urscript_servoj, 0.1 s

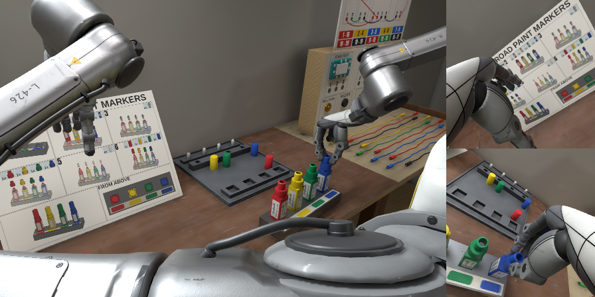R joints 112 94 -119 133 -121 53 -101, 478 -326 135, 0 0 -100, 100 -10 0, 14, tips 16 33 134, 26 63 135, 7 64 136, -11 44 71. L joints 64 61 -39 123 61 -98 65, 634 226 275, 0 0 -100, -100 0 0, 104, tips 9 10 133, 25 -112 135, 7 -113 135, -11 -113 131. Torso joints 690. Base. Camera 41 371 530, 70 -56 -44, -61 -79 3
servoj([1.9544, 1.6382, -2.0767, 2.3216, -2.1097, 0.9202, -1.7715]) # right
rq_move(220) # right
set_thumb([0.016, 0.033, 0.134]) # right
set_index([0.026, 0.063, 0.135]) # right
set_middle([0.007, 0.064, 0.136]) # right
set_ring([-0.011, 0.044, 0.071]) # right
servoj([1.1223, 1.0583, -0.6740, 2.1502, 1.0682, -1.7048, 1.1408]) # left
rq_move(0) # left
set_thumb([0.009, 0.010, 0.133]) # left
set_index([0.025, -0.112, 0.135]) # left
set_middle([0.007, -0.113, 0.135]) # left
set_ring([-0.011, -0.113, 0.131]) # left
set_torso([0.690])
set_base([0.000, 0.000, 0.0000])

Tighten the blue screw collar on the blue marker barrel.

servoj([1.9269, 1.4703, -2.0092, 2.3322, -2.0897, 1.2592, -1.2446]) # right
rq_move(255) # right
set_thumb([0.017, 0.046, 0.130]) # right
set_index([0.025, 0.059, 0.133]) # right
set_middle([0.006, 0.058, 0.133]) # right
set_ring([-0.011, 0.043, 0.068]) # right
servoj([1.1207, 1.0575, -0.6754, 2.1480, 1.0663, -1.7026, 1.1394]) # left
set_base([0.000, 0.000, -0.0002])
